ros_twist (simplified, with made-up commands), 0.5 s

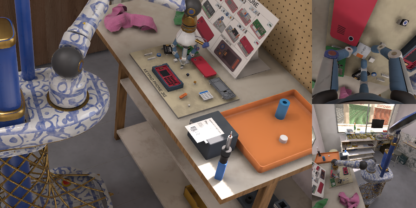R 570 86 25, 0 0 -100, -100 -7 0, 41, tips 0 -29 147, 25 14 147, -25 14 147. Base. Camera -265 -1440 1351, 32 66 -68, 93 -35 10

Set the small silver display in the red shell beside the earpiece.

twist: {linear: {x: -0.001, y: 0.000, z: 0.000}, angular: {x: 0.00, y: 0.00, z: 0.00}}
gripper: {position: 0.017}
thumb: {thumb_x: 0.000, thumb_y: 0.018, thumb_z: -0.004}
index: {index_x: -0.018, index_y: -0.009, index_z: -0.004}
middle: {middle_x: 0.017, middle_y: -0.010, middle_z: -0.004}
cmd_vel: {linear: {x: 0.000, y: 0.000}, angular: {z: 0.000}}
